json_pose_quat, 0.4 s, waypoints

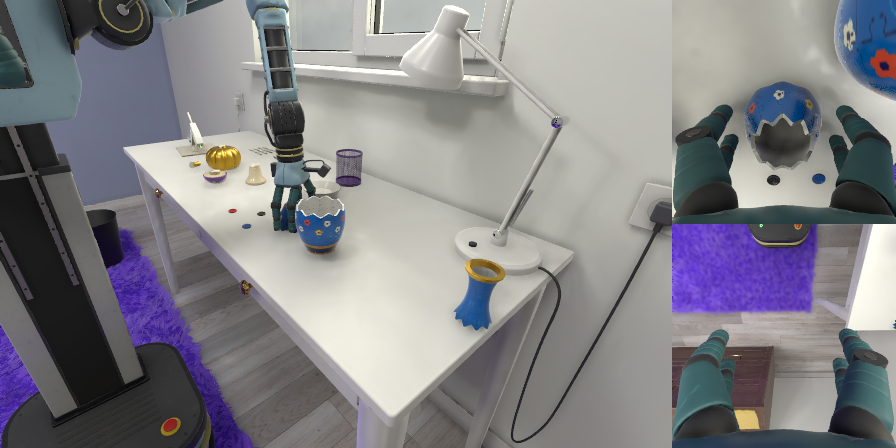R 554 28 366, 0 0 -100, 0 100 0, 112, tips 19 -66 131, 19 66 131, -19 66 131, -19 -66 131. L 208 491 25, 6 3 -100, 52 -86 0, 108, tips 19 62 131, 19 -62 131, -19 -62 131, -19 62 131. Camera 817 103 371, -68 57 -46, 64 77 2
{"right": {"position": [0.554, 0.028, 0.366], "rotation": [0.001, 0.000, -1.000, 0.001], "gripper": 0.112, "thumb": [0.019, -0.066, 0.131], "index": [0.019, 0.066, 0.131], "middle": [-0.019, 0.066, 0.131], "ring": [-0.019, -0.066, 0.131]}, "left": {"position": [0.208, 0.491, 0.025], "rotation": [0.007, -0.963, -0.269, -0.031], "gripper": 0.108, "thumb": [0.019, 0.062, 0.131], "index": [0.019, -0.062, 0.131], "middle": [-0.019, -0.062, 0.131], "ring": [-0.019, 0.062, 0.131]}}

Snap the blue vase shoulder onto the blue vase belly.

{"right": {"position": [0.554, 0.027, 0.366]}, "left": {"position": [0.208, 0.492, 0.020], "rotation": [0.008, -0.963, -0.269, -0.032], "gripper": 0.104, "thumb": [0.019, 0.056, 0.131], "index": [0.019, -0.056, 0.131], "middle": [-0.019, -0.055, 0.131], "ring": [-0.019, 0.056, 0.131]}}
